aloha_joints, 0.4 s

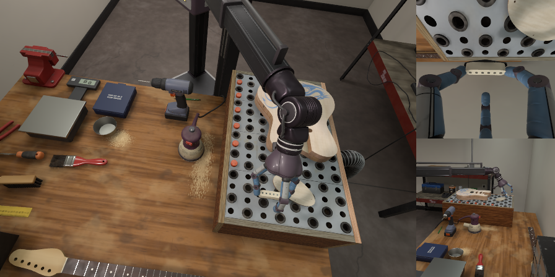R joints -71 277 277 -15 -59 -31, 474 1040 290, 38 42 -82, -33 89 30, 68, tips 0 -46 147, 39 24 146, -30 17 145. Torso joints 753. Camera 748 1033 855, -37 -37 -85, -79 61 7
[-1.232, 0.277, 0.277, -0.263, -1.023, -0.541, 0.48, 0.000, -0.046, 0.147, 0.039, 0.024, 0.146, -0.030, 0.017, 0.145, 0.753]

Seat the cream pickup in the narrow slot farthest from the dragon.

[-1.277, 0.260, 0.260, -0.286, -1.039, -0.497, 0.37, 0.000, -0.038, 0.145, 0.031, 0.013, 0.144, -0.029, 0.017, 0.145, 0.753]
